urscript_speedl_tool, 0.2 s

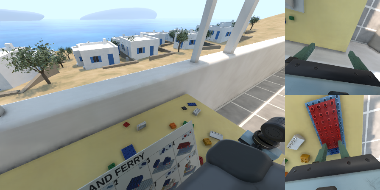R 482 530 232, 0 100 0, 50 0 -86, 36. L -490 179 15, 0 100 1, -86 0 -51, 110. Base. Head -31 37. Camera 578, 0 60 80, 100 0 0

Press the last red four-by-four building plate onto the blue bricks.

speedl(in_tool([0.002, -0.004, -0.090, 0.00, 0.00, 0.00]), a=5) # right
rq_move(172) # right
speedl(in_tool([0.000, 0.000, 0.000, 0.00, 0.00, 0.00]), a=5) # left
rq_move(0) # left
set_base([0.000, 0.000, 0.00])
set_head([0.00, 0.00])
